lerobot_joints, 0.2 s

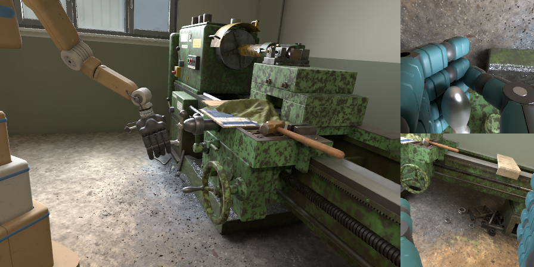R joints 16 37 52 129 -73 -28, 588 -347 923, 58 82 -7, 81 -55 20, 156, tips 0 -96 181, 43 93 184, 14 93 184, -14 93 184, -43 93 184. L joints -4 34 66 -147 48 123, 377 579 620, 28 15 -95, -70 71 -10, 0, tips 0 6 177, 43 -8 182, 14 -8 182, -14 -8 182, -43 -8 182. Torso joints 579. Camera 1052 -437 1087, -40 87 -29, 90 44 7
{"right_j1.pos": 15.7, "right_j2.pos": 37.0, "right_j3.pos": 51.6, "right_j4.pos": 128.9, "right_j5.pos": -72.9, "right_j6.pos": -27.8, "right_grip.pos": 100, "right_thumb_x.pos": 0.0, "right_thumb_y.pos": -95.8, "right_thumb_z.pos": 180.6, "right_index_x.pos": 42.7, "right_index_y.pos": 92.9, "right_index_z.pos": 183.7, "right_middle_x.pos": 14.2, "right_middle_y.pos": 92.9, "right_middle_z.pos": 183.7, "right_ring_x.pos": -14.2, "right_ring_y.pos": 92.9, "right_ring_z.pos": 183.7, "right_little_x.pos": -42.7, "right_little_y.pos": 92.9, "right_little_z.pos": 183.7, "left_j1.pos": -4.0, "left_j2.pos": 34.3, "left_j3.pos": 65.8, "left_j4.pos": -147.0, "left_j5.pos": 48.0, "left_j6.pos": 122.7, "left_grip.pos": 0, "left_thumb_x.pos": 0.0, "left_thumb_y.pos": 6.4, "left_thumb_z.pos": 176.8, "left_index_x.pos": 42.7, "left_index_y.pos": -8.1, "left_index_z.pos": 182.5, "left_middle_x.pos": 14.2, "left_middle_y.pos": -8.2, "left_middle_z.pos": 182.5, "left_ring_x.pos": -14.2, "left_ring_y.pos": -8.2, "left_ring_z.pos": 182.5, "left_little_x.pos": -42.7, "left_little_y.pos": -8.1, "left_little_z.pos": 182.5, "t1.pos": 579.0}

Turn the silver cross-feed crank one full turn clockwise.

{"right_j1.pos": 15.6, "right_j2.pos": 37.0, "right_j3.pos": 51.7, "right_j4.pos": 128.9, "right_j5.pos": -72.8, "right_j6.pos": -27.8, "right_grip.pos": 100, "right_thumb_x.pos": 0.0, "right_thumb_y.pos": -95.8, "right_thumb_z.pos": 180.6, "right_index_x.pos": 42.7, "right_index_y.pos": 92.8, "right_index_z.pos": 183.7, "right_middle_x.pos": 14.2, "right_middle_y.pos": 92.8, "right_middle_z.pos": 183.7, "right_ring_x.pos": -14.2, "right_ring_y.pos": 92.8, "right_ring_z.pos": 183.7, "right_little_x.pos": -42.7, "right_little_y.pos": 92.8, "right_little_z.pos": 183.7, "left_j1.pos": -8.9, "left_j2.pos": 39.6, "left_j3.pos": 73.1, "left_j4.pos": -143.3, "left_j5.pos": 50.4, "left_j6.pos": 125.1, "left_grip.pos": 0, "left_thumb_x.pos": 0.0, "left_thumb_y.pos": -1.4, "left_thumb_z.pos": 173.3, "left_index_x.pos": 42.7, "left_index_y.pos": -2.7, "left_index_z.pos": 181.0, "left_middle_x.pos": 14.2, "left_middle_y.pos": -2.7, "left_middle_z.pos": 181.0, "left_ring_x.pos": -14.2, "left_ring_y.pos": -2.7, "left_ring_z.pos": 181.0, "left_little_x.pos": -42.7, "left_little_y.pos": -2.7, "left_little_z.pos": 181.0, "t1.pos": 579.3}
